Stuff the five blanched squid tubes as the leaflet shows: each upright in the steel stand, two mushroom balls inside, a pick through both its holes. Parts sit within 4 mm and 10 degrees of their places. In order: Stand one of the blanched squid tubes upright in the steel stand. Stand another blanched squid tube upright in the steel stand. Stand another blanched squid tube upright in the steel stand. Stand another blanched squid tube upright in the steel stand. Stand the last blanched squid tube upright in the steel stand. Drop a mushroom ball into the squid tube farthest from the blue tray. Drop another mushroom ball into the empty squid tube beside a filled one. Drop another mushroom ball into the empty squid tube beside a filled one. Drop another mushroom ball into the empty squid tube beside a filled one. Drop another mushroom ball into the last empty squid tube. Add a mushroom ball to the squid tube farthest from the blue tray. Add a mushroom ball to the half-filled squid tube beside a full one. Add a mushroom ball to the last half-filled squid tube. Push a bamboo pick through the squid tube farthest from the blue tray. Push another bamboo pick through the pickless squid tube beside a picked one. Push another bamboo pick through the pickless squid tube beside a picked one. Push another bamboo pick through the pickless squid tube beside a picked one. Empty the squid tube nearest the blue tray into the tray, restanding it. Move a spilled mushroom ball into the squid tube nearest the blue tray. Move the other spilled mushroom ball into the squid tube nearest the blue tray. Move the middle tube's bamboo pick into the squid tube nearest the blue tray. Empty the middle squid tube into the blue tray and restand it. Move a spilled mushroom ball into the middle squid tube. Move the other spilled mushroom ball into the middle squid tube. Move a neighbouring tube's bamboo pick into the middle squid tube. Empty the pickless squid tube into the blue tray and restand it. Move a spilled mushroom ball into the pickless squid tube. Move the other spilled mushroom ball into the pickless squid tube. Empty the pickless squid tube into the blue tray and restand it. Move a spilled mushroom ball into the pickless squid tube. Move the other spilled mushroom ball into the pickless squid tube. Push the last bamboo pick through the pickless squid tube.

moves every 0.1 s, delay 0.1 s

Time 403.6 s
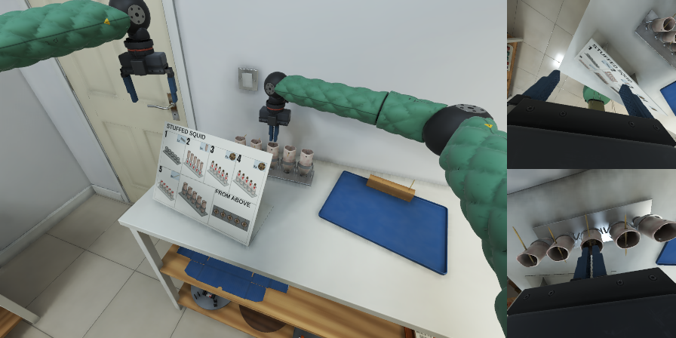C539 R521621441500600500594500467006e613561353 L426568412500600500600500500110e342531318

R501506499
R502505499
R501504498
R501505498
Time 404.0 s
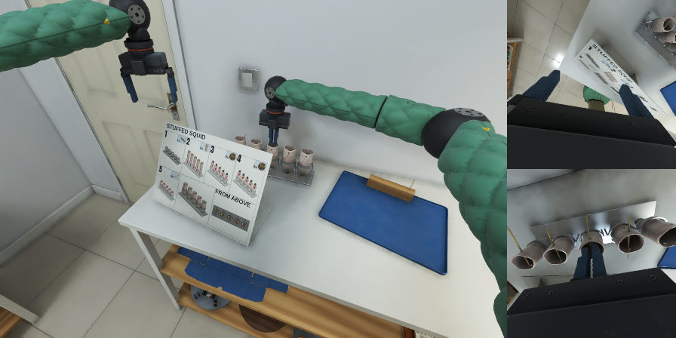C539 R521625441500600500595500469006e613563353 L426568412500600500600500500110e342531318

R501504499
R501503499
hold
R501500498
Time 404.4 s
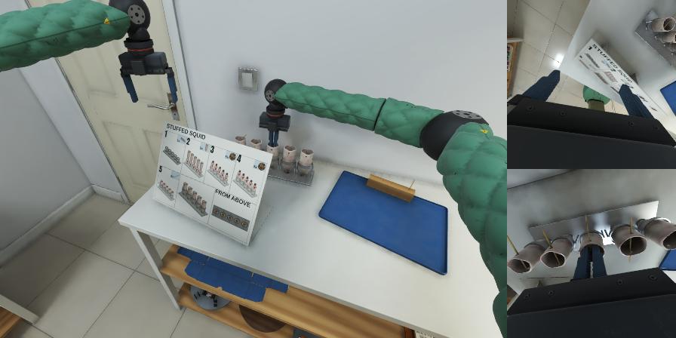C539 R521627441500600500595500469006e613565353 L426568412500600500600500500110e342531318

hold
hold
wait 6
R500498500
hold
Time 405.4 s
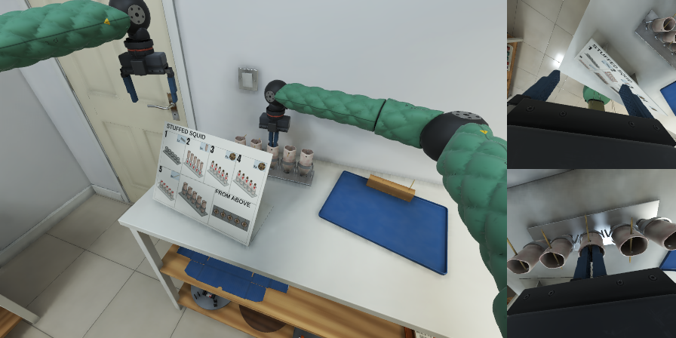C539 R521628441500600500595500469006e613565353 L426568412500600500600500500110e342531318

hold
R502499499501500500494
hold
R501498499
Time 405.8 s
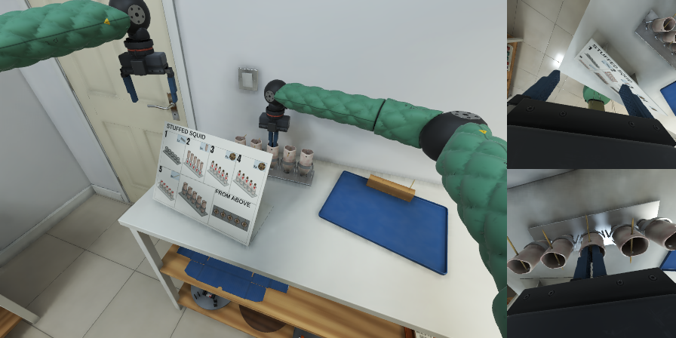C539 R521628441500600500595500469003e613565353 L426568412500600500600500500110e342531318

hold
hold
hold
R501498498
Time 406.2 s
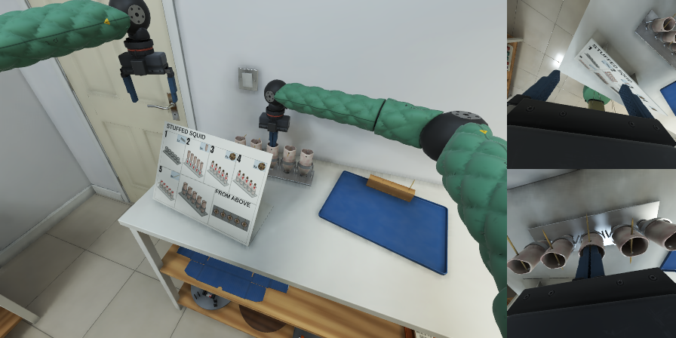C539 R521628441500600500595500469001e613565353 L426568412500600500600500500110e342531318

R501498498501500499500
R501497497503500499500
R500496496504500499500
R500495496504500499500
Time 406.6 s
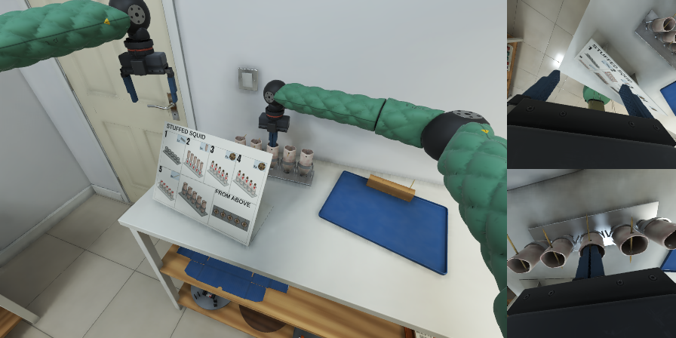C539 R521627441501600502595500469001e614564353 L426568412500600500600500500110e342531318

R499494495504500499500
R499494494505500498500
R499494493505499498500
R499493492506500498500
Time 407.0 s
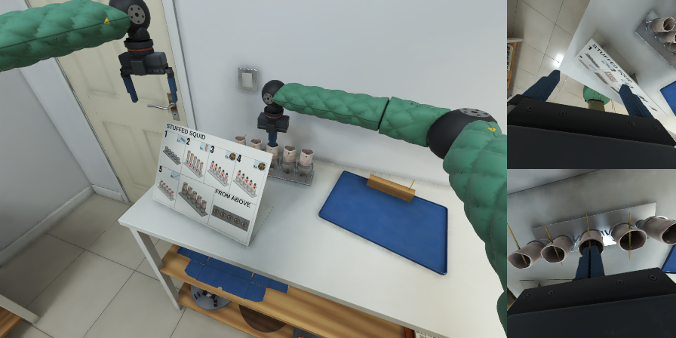C539 R520625439503599510595500469001e616563352 L426568412500600500600500500110e342531318

R498492490507500498500e500495500
R498491489507500498500
R497490488506500498500
R497491487504500498500
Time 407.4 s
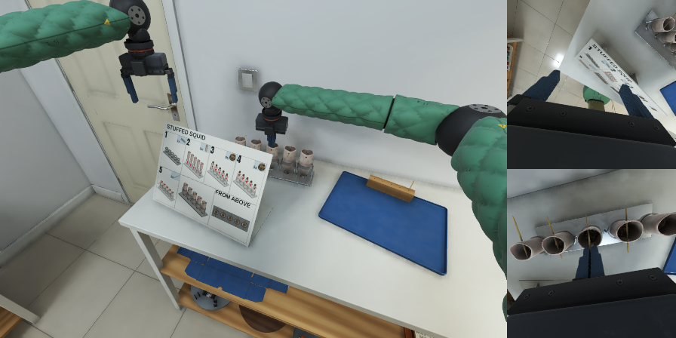C539 R519623436506598518595500469001e618560351 L426569412500600500600500500110e342531318

R497490488
R497490489
R497490489500500500500
R498489489
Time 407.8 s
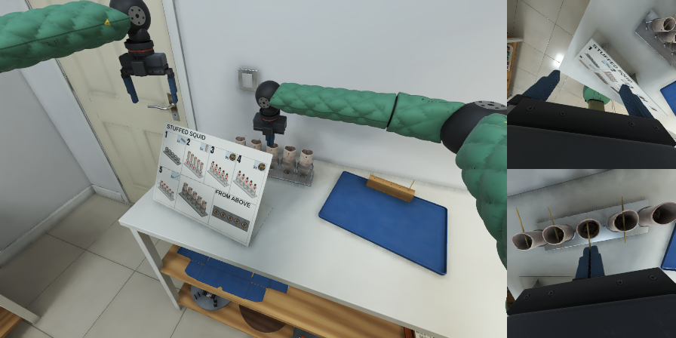C539 R517620431508597522595499469001e620558350 L426569412500600500600500500110e342531318

R499489490
R499488491501500500500
R498487492
R498485493501500500500
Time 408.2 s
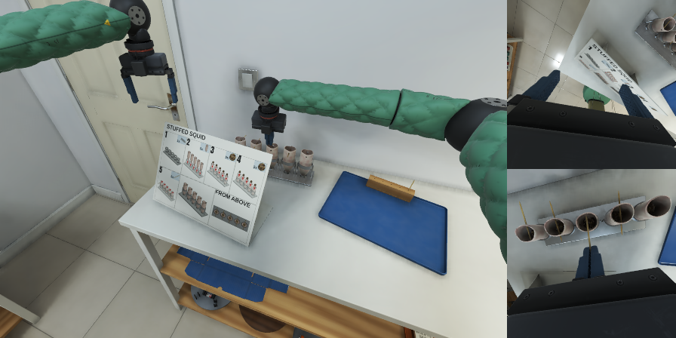C539 R516615427508597523595499470001e621556350 L426569412500600500600500500110e342531318

R499484494502500499500
R500489496
hold
hold
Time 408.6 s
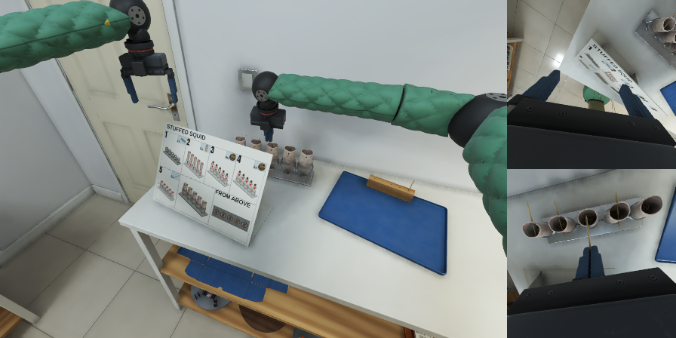C539 R515611426509597524595499470001e621554350 L426569412500600500600500500110e342531318

hold
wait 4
R505496496500502501500
R510494493501503502500
R514493490501503502500e512500496
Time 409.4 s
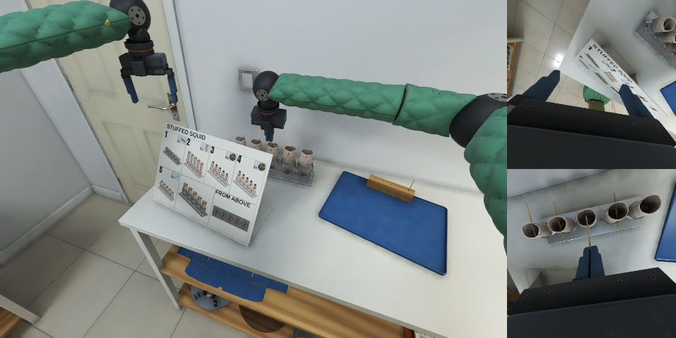C539 R516610425509597524595499469001e622554349 L426569412500600500600500500110e342531318

R517494487501502502500
R521495484503502502500
R525498481505503502500
R528499479507504502500
